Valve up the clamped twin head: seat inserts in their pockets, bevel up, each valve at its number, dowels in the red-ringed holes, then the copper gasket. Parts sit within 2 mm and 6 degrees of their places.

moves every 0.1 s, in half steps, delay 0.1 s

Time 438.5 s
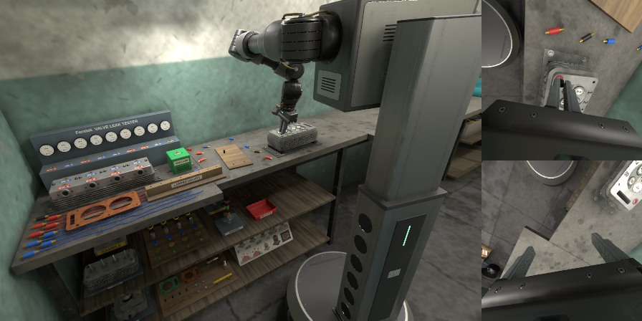C527 R644563558500600500403500524110e697465547 L544607529487596524453473584009e503508520

hold
L497506500
L499512499
L500516497
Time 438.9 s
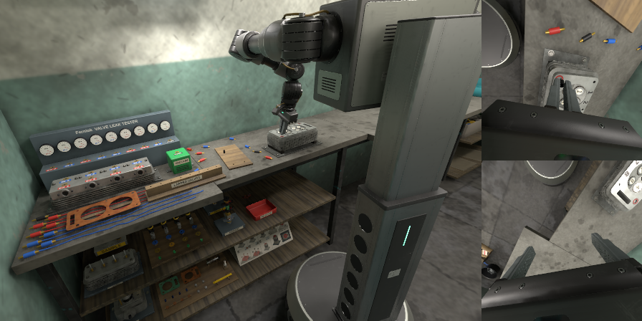C527 R644563558500600500403500524110e697465547 L544608529487596524453473584009e503509520

L501514499
L501508499
L501504496
L501504496491500495500
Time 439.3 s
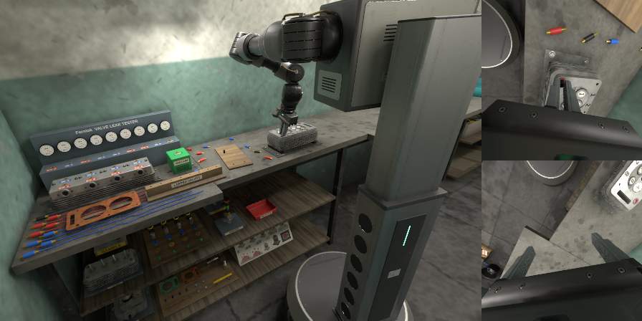C527 R644563558500600500403500524110e697465547 L545610529487596524453473584009e503511520

L500502497483500489500
L499502499477500487500
L500500500477500487500
L500500500476500488500
